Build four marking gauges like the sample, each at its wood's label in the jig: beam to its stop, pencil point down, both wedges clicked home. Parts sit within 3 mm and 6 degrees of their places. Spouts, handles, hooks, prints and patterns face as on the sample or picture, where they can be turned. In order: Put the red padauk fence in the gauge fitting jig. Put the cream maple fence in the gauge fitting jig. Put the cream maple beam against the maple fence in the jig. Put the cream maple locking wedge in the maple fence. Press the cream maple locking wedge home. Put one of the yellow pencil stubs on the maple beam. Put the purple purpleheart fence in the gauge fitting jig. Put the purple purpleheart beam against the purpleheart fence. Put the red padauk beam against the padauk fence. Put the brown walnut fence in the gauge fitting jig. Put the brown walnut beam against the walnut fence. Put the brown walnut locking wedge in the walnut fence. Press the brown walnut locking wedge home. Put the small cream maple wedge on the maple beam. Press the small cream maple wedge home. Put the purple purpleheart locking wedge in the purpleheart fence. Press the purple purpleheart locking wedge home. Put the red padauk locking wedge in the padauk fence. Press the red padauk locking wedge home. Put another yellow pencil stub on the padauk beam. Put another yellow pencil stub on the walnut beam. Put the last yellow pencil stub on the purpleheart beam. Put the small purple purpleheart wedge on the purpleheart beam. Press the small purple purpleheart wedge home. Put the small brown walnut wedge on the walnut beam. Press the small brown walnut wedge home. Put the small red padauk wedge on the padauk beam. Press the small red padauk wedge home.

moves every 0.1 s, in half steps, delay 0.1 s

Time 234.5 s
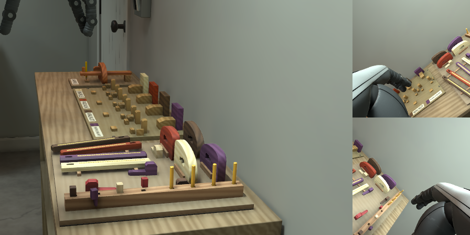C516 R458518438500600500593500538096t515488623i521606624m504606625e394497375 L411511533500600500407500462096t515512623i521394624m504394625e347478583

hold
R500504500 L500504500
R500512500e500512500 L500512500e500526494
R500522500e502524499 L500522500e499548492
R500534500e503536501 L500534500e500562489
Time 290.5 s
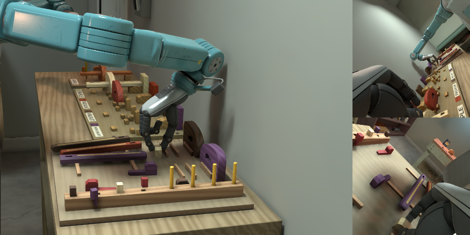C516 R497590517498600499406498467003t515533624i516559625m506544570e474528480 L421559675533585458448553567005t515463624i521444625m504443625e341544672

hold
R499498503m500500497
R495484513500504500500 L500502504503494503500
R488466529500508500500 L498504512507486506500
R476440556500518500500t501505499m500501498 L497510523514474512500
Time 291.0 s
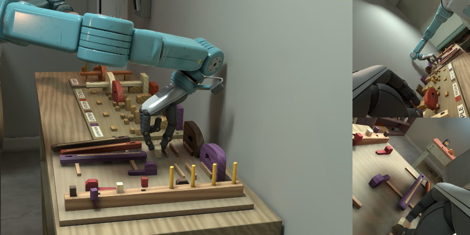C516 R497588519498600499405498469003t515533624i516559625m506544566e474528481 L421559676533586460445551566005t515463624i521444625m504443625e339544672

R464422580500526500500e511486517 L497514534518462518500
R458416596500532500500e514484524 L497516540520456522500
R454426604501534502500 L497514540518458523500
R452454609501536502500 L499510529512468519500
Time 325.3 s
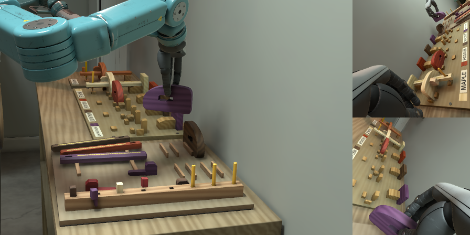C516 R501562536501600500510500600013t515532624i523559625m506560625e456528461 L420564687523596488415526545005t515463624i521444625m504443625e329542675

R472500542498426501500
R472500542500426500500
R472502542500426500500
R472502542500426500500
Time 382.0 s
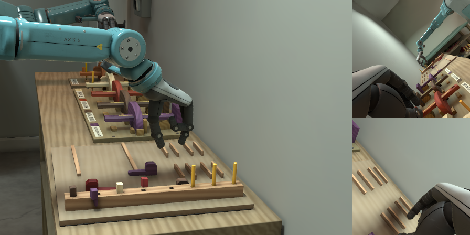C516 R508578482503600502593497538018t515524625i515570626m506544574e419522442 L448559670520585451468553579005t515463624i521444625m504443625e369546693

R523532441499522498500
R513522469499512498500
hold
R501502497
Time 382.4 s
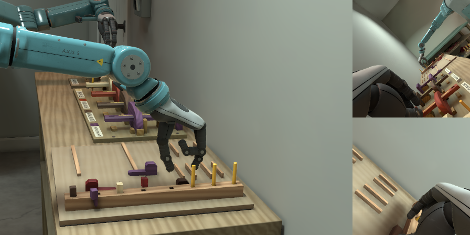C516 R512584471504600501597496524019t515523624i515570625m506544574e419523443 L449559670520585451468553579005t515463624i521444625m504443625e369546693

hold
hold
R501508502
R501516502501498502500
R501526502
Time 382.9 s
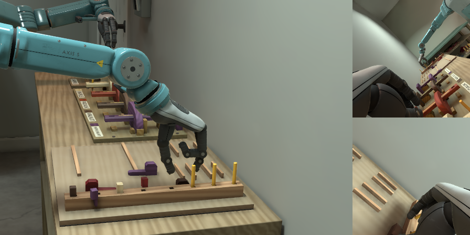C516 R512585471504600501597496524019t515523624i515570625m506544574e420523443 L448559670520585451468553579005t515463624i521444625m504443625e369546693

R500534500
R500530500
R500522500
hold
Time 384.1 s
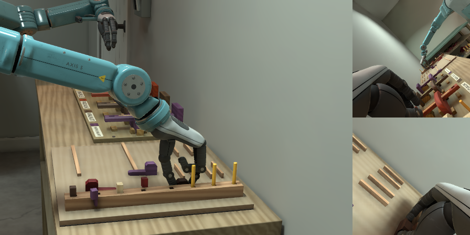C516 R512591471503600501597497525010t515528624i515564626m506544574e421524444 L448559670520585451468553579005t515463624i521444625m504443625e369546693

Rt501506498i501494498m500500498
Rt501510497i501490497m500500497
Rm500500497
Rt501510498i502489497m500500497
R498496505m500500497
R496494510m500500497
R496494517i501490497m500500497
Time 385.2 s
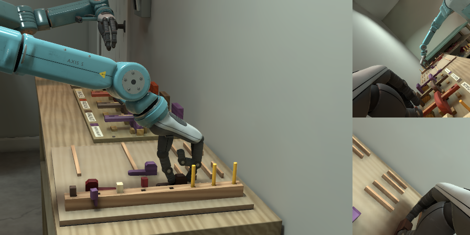C516 R511591475503600501597497525009t515529624i516563625m506544566e421524444 L449559670520585451468553579005t515463624i521444625m504443625e369546693

Rt500499500i500501500
Rt500499500i500501500
Rt500498500i500502500
Rt500497500i500502500
Rt500494500i500506500m500500501
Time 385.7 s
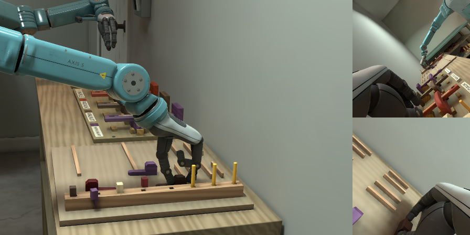C516 R511592475503600501597497525012t515527624i515565626m506544568e421524444 L448559670520585451468553579005t515463624i521444625m504443625e369546693

Rt500493500i500505500m500500502
Rm500500502
Rt500495501m500500502
R500498500m500500502
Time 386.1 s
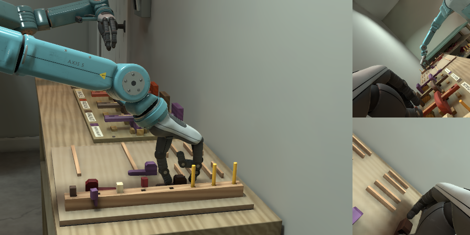C516 R511592475503600501597497525020t515522624i515570626m506544570e421524444 L448559670520585451468553579005t515463624i521444625m504443625e369546693

R500486500m500500502
R500472500t500499500m500500502
R501464502t500503500m500500502
R500466500m500500502
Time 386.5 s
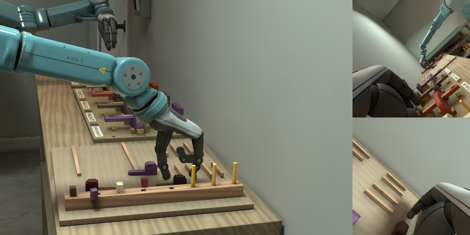C516 R511587476503600501597497525022t515520625i515571626m506544572e420523443 L448559670520585451468553579005t515463624i521444625m504443625e369546693

R500478500m500500502
hold
hold
hold
R500486500500508500500
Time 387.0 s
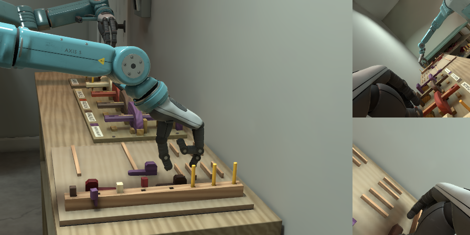C516 R511584476503600501597497525019t515523625i515571626m506544574e420523443 L449559670520585451468553579005t515463624i521444625m504443625e369546693

R500474500500518500500
R500472500500536500500
R500478500498550501500t500504500i500496500
R501486502500562500500t500503499i500497499
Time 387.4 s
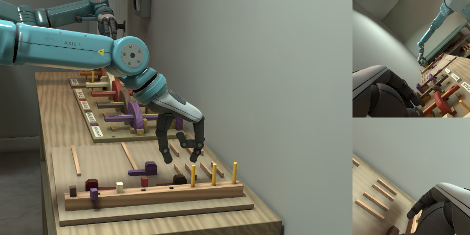C516 R511580475503600500600497507019t515523625i515571626m506544574e420522443 L448559670520585451468553579005t515463624i521444625m504443625e369546693

R501494502500568500500t500507498i500493498m500500499
R500500500500570500500t500501500i500499500m500500501e537482521
R500500500500570500500t500504500i500497500m500500499
R500498500500572500500t501506499i501494499m500500497
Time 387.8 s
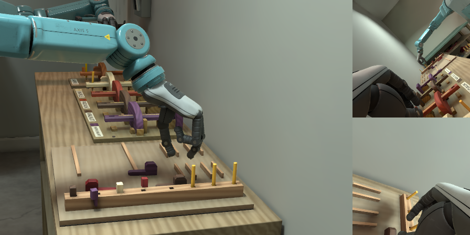C516 R511578475502600499592497461012t515528624i516566625m506544574e426519447 L449559670520585451468553579005t515463624i521444625m504443625e369546692

R500502500501572502500t500501500i499500500m500500501
R501502502500570500500t500501500i499500500m500500501
R501502502500570500500t500504499i500497499m500500499
R500508500500566500500t500498501i500501501m500500501e549490549
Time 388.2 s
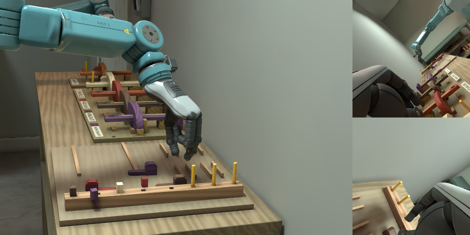C516 R510579475502600498561498421008t516531624i515564625m506543574e437517455 L449559670520585451468553579005t515463624i521444625m504443625e369546692

R500516500500558500500
R500520500500542500500
R500522500500528500500
R500514500
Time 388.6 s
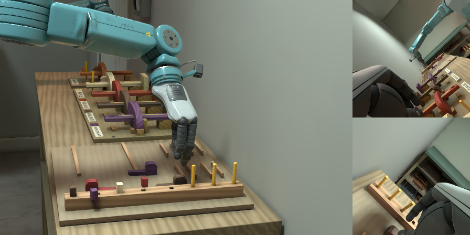C516 R510582475501600498528498404010t515529625i515565626m507543574e443518463 L449559670520585451468553579005t515463624i521444625m504443625e369546692

R500506500500504500500
hold
hold
Rt500498500i500501500
Rt500496500i500503500
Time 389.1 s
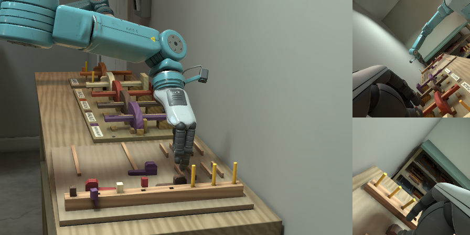C516 R511583475501600498524498403011t515528625i515565626m507543575e444518463 L449559670520585451468553579005t515463624i521444625m504443625e369546692

hold
hold
hold
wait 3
R497506499
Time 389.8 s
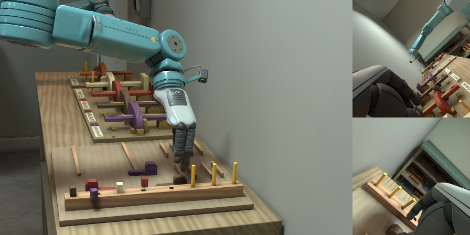C516 R510583475501600498524498403016t515525625i515568626m507543575e444518463 L449559670520585451468553579005t515463624i521444625m504443625e369546692

R497514499503498501500
R500526500
R500534500
R500530500
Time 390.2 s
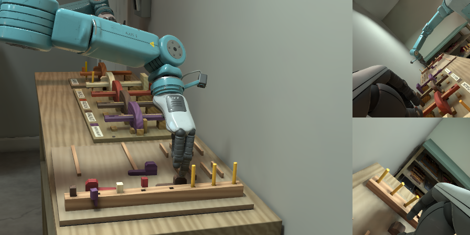C516 R510588475500600499525499403016t515525625i515568626m507543575e444520463 L449559670520585451468553579005t515463624i521444625m504443625e369546692

R500522500
hold
hold
hold
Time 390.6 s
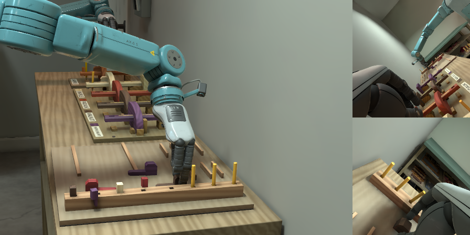C516 R510591475500600499525499403016t515525625i515568626m507543575e444521464 L449559670520585451468553579005t515463624i521444625m504443625e369546692

Rt500507500i500494500
hold
Rt500507500i500494500
Rt500506500i501493500
Rt500505500i501494500
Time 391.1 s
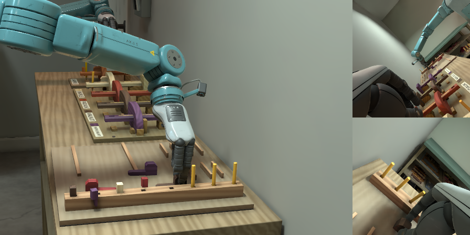C516 R510591475500600499525499403004t515533625i516561626m507543575e444521464 L449559670520585451468553579005t515463624i521444625m504443625e369546692

Rt500501499i500497499
Rt500505498i500494498m500500499
Rt500508497i501492497m500500497
Ri501493498
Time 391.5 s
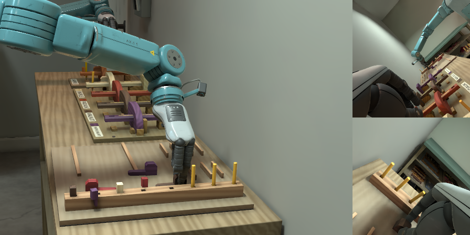C516 R510591475500600499525499403003t515533624i516559626m507544573e444521464 L449559670520585451468553579005t515463624i521444625m504443625e369546692

Rm500500497
Rm500500497
Rm500500497
hold
R499498503t501507498m500500497
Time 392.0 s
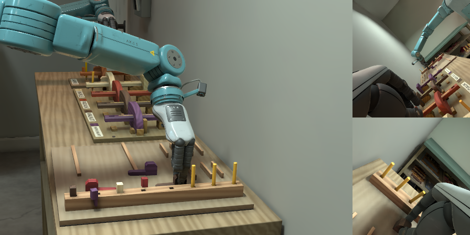C516 R510591475500600499525499403003t515534624i516559626m507544569e444521464 L449559670520585451468553579005t515463624i521444625m504443625e369546692

R496486510500492500500
R490468524500482500500m500500497
R478442546500466500500
R468420568500450500500e473466472
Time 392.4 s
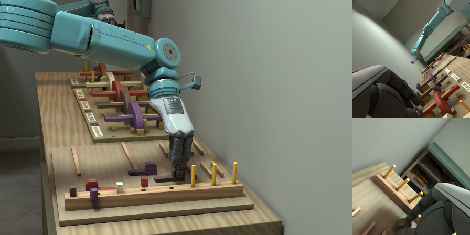C516 R508584480500600499538499407003t515534624i516559626m507544566e442519461 L449559670520585451468553579005t515463624i521444625m504443625e369546692

R461414583500438500500m500501498
R457426589500432500500
R458452591500428500500
R459476593500428500500
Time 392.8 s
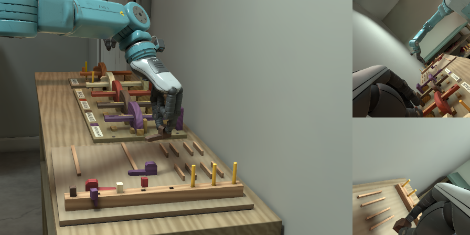C516 R500569498502600499576498435003t515534624i516559626m507545564e437514456 L448559670520585451468553579005t515463624i521444625m504443625e369546692

R457492594501428502500e495494493
R455498595501430502500e497494499
R457500594501430502500e501496502
R457502594501428502500e506498504
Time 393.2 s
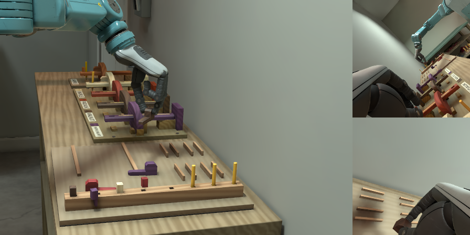C516 R490568518502600499598498480003t515534624i516559626m507545564e436513456 L449559670520585451468553579005t515463624i521444625m504443625e369546692

R457502594501428502500e508496510
R457500594502428499500e512496514
R459500593503430501500e517494519
R459502593501430502500e523492525
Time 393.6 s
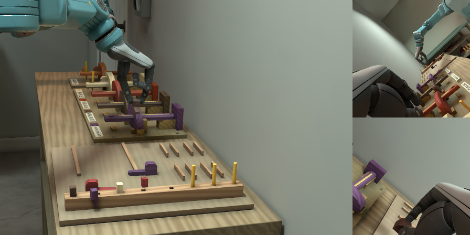C516 R481568537502600500595498531003t515534624i516559626m507545564e439512459 L448559670520585451468553579005t515463624i521444625m504443625e369546692

R459502593501428502500e526490532
R457500594501428502500e529490538
R457500594503430501500e532488545
R457500594503430501500
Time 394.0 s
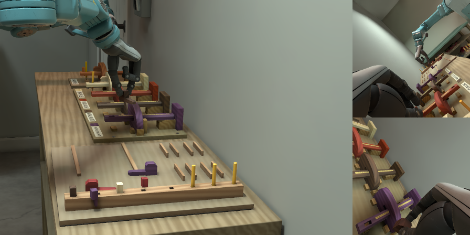C516 R472568557501600501567499574003t515534624i516559626m507545564e445509467 L448559670520585451468553579005t515463624i521444625m504443625e369546692

R459502593501430502500
R459500595500428500500
R459502595502428499500
R459506593502430499500
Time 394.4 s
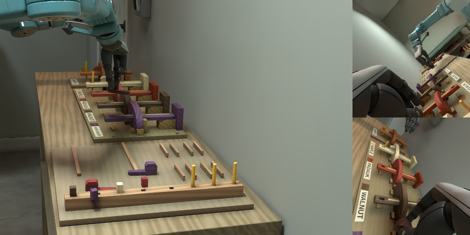C516 R464568576500600501522499598003t515534624i516559626m507545564e453508481 L449559670520585451468553579005t515463624i521444625m504443625e369546692

R459518589501432502500
R461534583500436500500e529534594
R469552565502448499500
R480560545502464499500
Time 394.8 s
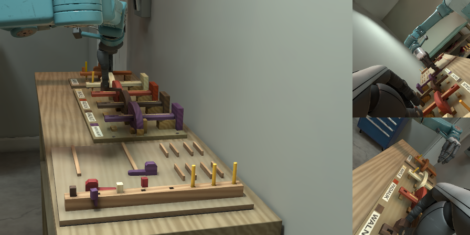C516 R456575594499600501478499598003t515534624i516559626m507545564e459515500 L449559670520585451468553579005t515463624i521444625m504443625e369546692

R490550522500482500500
R497532508500494500500
R500516500
hold
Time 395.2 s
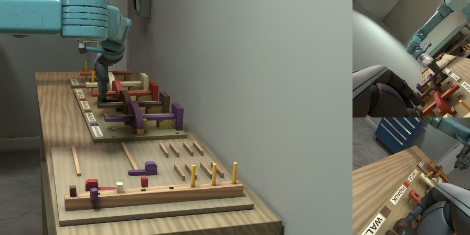C516 R454583596499600501470499595003t515534624i516559626m507545564e459521504 L449559670520585451468553579005t515463624i521444625m504443625e369546692

hold
hold
R505504496504500498500
R508508492506502500500
R511508495
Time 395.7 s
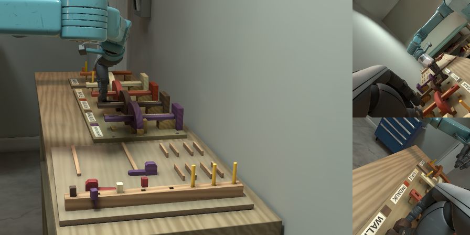C516 R455583596500600502470498595003t515534624i516559626m507545564e459522502 L448559670520585451468553579005t515463624i521444625m504443625e369546692

R512504502502500499500
R512500504
R512500504
R515500505
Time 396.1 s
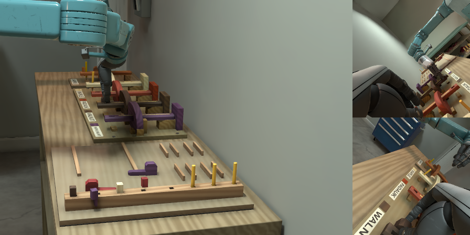C516 R458584596500600504471496596003t515534624i516559626m507545564e459523502 L449559670520585451468553579005t515463624i521444625m504443625e369546692

R520500507
R525500507
R525500507
R519500505e501498508
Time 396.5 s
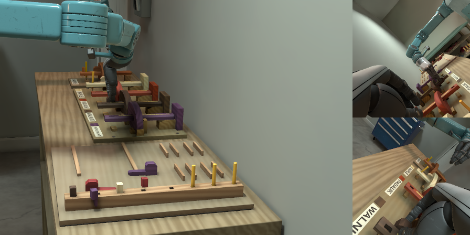C516 R462584597500600504471496596003t515534624i516559626m507545564e459525504 L449559670520585451468553579005t515463624i521444625m504443625e369546692

R512500504t501505499i501494498
R507500501t500502500i500498500
R503500501t500499500i500501500
Rt500499500i500501500
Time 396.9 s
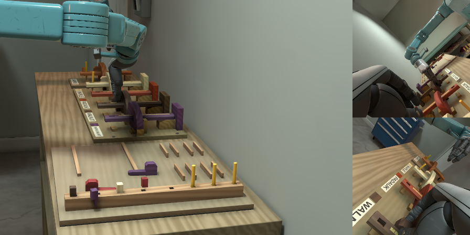C516 R464584598500600504471496596004t515533625i515560626m507545564e460524505 L449559670520585451468553579005t515463624i521444625m504443625e369546693

Rt500498500i500502500
Rt500498500i500503500
Rt500494500i499506500m500500502
Rt500494500i499506500m500498504
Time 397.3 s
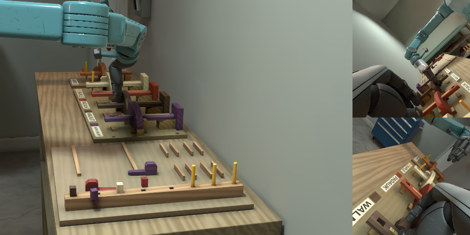C516 R464584598500600504471496596008t515531625i516563626m507545564e460524505 L449559670520585451468553579005t515463624i521444625m504443625e369546693

Rm500499503
Rt500497500m500498505
hold
Rt500499500i500500499m500499504
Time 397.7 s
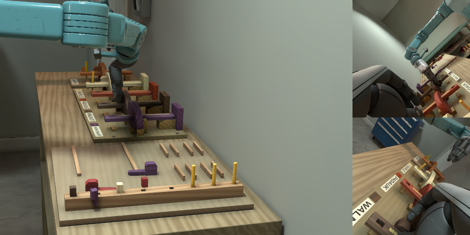C516 R464584598500600504471496596015t515525625i515568626m507543569e460524505 L449559670520585451468553579005t515463624i521444625m504443625e369546693

Rt500501500
Rm499500502
Rm499501502
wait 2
R490498496i500499500m500501501
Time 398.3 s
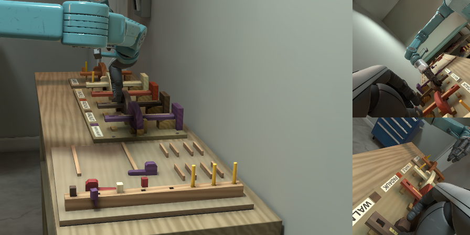C516 R464584598500600504471496596014t515526625i515568625m506543573e460524505 L449559670520585451468553579005t515463624i521444625m504443625e369546693

R478498494
R468498500499498503500
R466498508
R474502520
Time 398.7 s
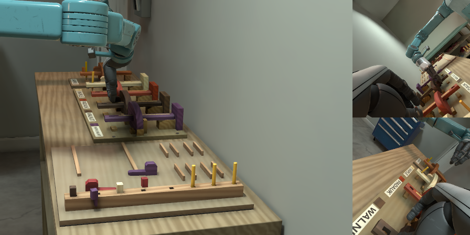C516 R459584598499600503470496595014t515526625i515568625m506543574e460524505 L449559670520585451468553579005t515463624i521444625m504443625e369546693

R484508528
R492514523
R498520512
R506514504
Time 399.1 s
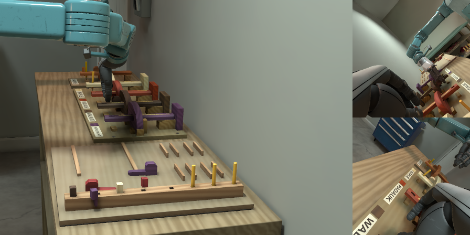C516 R456586602499600503470496595014t515526625i515567625m506543574e460525509 L449559670520585451468553579005t515463624i521444625m504443625e369546693

R514506503
R518500506
R520500507e499498509
R520500507
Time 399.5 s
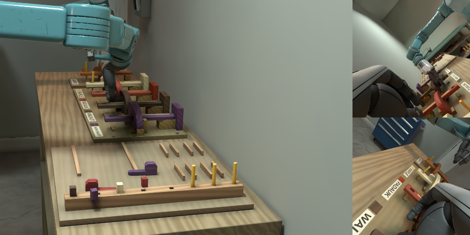C516 R459587603498600503470496595014t517526625i515567625m506543574e460526510 L448559670520585451468553579005t515463624i521444625m504443625e369546693

R525500507
R527502508
R529502507t491501499
R532502508
